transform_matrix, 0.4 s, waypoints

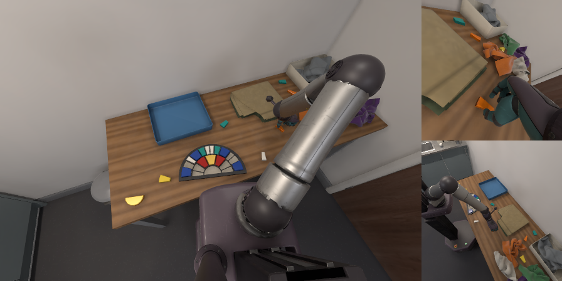R 515 -288 41, 0 0 -100, 44 -90 0, 16, tips 15 25 124, 15 68 125, 6 43 74, -10 40 66, -21 39 59. Base. Camera 8 147 804, 49 -4 -87, -7 -100 0
matrix: 0.899 0.437 -0.001 0.515 0.437 -0.899 0.002 -0.288 0.000 -0.002 -1.000 0.041; gripper: 0.016; thumb: 0.015 0.025 0.124; index: 0.015 0.068 0.125; middle: 0.006 0.043 0.074; ring: -0.010 0.040 0.066; little: -0.021 0.039 0.059
base: 0.000 0.000 0.000

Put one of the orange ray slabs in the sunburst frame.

matrix: 0.897 0.442 0.002 0.516 0.442 -0.897 0.002 -0.288 0.003 -0.001 -1.000 0.019; gripper: 0.011; thumb: 0.015 0.030 0.123; index: 0.015 0.064 0.124; middle: 0.006 0.043 0.073
